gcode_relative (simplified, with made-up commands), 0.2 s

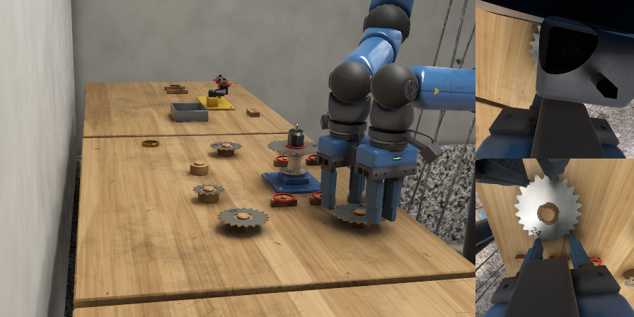R 381 205 30, 0 0 -100, 97 24 0, 52. L 352 313 41, 0 0 -100, -97 -24 0, 24. Base. Camera 836 1271 430, -22 -94 -27, -97 22 3

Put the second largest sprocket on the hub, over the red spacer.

T1 G91 G1 X0.2 Y0.5 Z-0.1
T2 G91 G1 X0.4 Y0.1 Z-0.6
